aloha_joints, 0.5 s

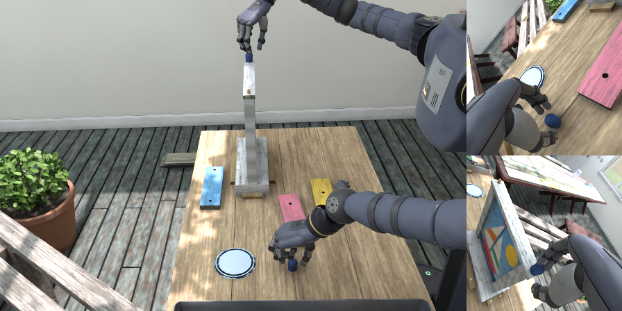R joints 92 56 -64 90 95 -79 -6, 575 -263 360, 4 1 -100, 74 67 4, 28, tips 15 25 124, 24 69 126, 7 67 124, -10 40 66, -21 39 60. L joints 75 74 -103 117 43 -38 48, 476 295 35, 0 0 -100, -95 30 0, 32, tips 15 -23 125, 23 -70 126, 6 -69 126, -10 -40 66, -21 -39 59. Torso joints 685. Base. Camera 524 1024 779, 9 -84 -53, -100 -7 -5
[1.303, 1.288, -1.798, 2.046, 0.759, -0.666, 0.838, 0.33, 0.015, -0.023, 0.125, 0.023, -0.070, 0.126, 0.006, -0.069, 0.126, -0.010, -0.040, 0.066, -0.021, -0.039, 0.059, 1.611, 0.978, -1.110, 1.577, 1.666, -1.385, -0.113, 0.29, 0.015, 0.025, 0.124, 0.024, 0.069, 0.126, 0.007, 0.067, 0.124, -0.010, 0.040, 0.066, -0.021, 0.039, 0.060, 0.685, 0.000, 0.000, 0.000]

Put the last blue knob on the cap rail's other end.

[1.272, 1.258, -1.800, 2.012, 0.725, -0.651, 0.861, 0.02, 0.015, -0.033, 0.125, 0.024, -0.059, 0.126, 0.006, -0.058, 0.126, -0.010, -0.040, 0.066, -0.022, -0.039, 0.059, 1.591, 0.973, -1.128, 1.567, 1.666, -1.393, -0.122, 0.34, 0.015, 0.025, 0.124, 0.024, 0.068, 0.125, 0.008, 0.077, 0.130, -0.010, 0.040, 0.065, -0.021, 0.039, 0.060, 0.684, 0.000, 0.000, 0.000]
